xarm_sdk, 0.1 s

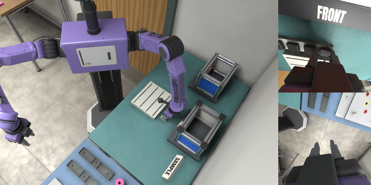R 531 -328 297, 0 0 -100, 95 -32 0, 38. L 364 365 32, -17 -18 -97, 70 -72 0, 38. Base. Camera 937 111 1239, -53 8 -84, 13 99 1
right.set_servo_cartesian([530.7, -328.3, 297.2, 179.8, -0.3, 71.4])
right.set_gripper_position(340)
left.set_servo_cartesian([364.0, 365.3, 32.1, 179.7, 14.3, 44.0])
left.set_gripper_position(348)
base.move(0.0, 0.0, 0.0)

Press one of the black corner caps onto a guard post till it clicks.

left.set_servo_cartesian([364.1, 365.3, 32.3, 179.7, 14.3, 44.0])
left.set_gripper_position(4)
